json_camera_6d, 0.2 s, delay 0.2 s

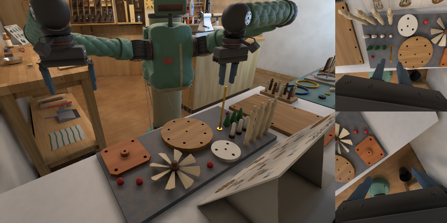R -289 -73 567, 2 86 50, -98 12 -18, 110. L 219 -115 683, 2 86 50, -95 18 -27, 32. Camera 1287, -2 -87 -50
{"right": {"position": [-0.289, -0.073, 0.567], "rotation": [0.218, 0.486, -0.846, -0.976, 0.124, -0.180], "gripper": 0.110}, "left": {"position": [0.219, -0.115, 0.683], "rotation": [0.319, 0.469, -0.823, -0.947, 0.180, -0.265], "gripper": 0.032}}

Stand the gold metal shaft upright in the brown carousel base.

{"right": {"position": [-0.288, -0.073, 0.567], "rotation": [0.218, 0.486, -0.846, -0.976, 0.123, -0.180], "gripper": 0.110}, "left": {"position": [0.221, -0.078, 0.705], "rotation": [0.311, 0.467, -0.828, -0.950, 0.167, -0.263], "gripper": 0.032}}
